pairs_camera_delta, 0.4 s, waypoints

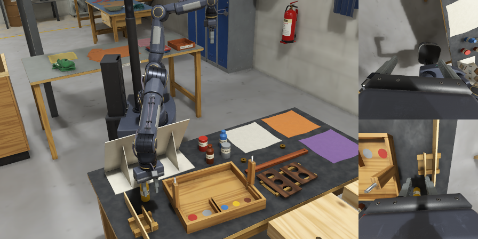R -114 284 1369, 4 88 48, -90 24 -37, 36. L 194 -491 2094, 4 88 48, 0 48 -88, 110. Base. Camera 1060, -4 -88 -48

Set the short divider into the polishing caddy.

R: position x=-6 y=+13 z=+5 rotation rx=-0.1 ry=-0.2 rz=+0.0 grip=-1 | L: position x=+0 y=+0 z=+0 rotation rx=+0.0 ry=+0.0 rz=-0.1 | base forward=+0 left=+0 turn_left=+0.0
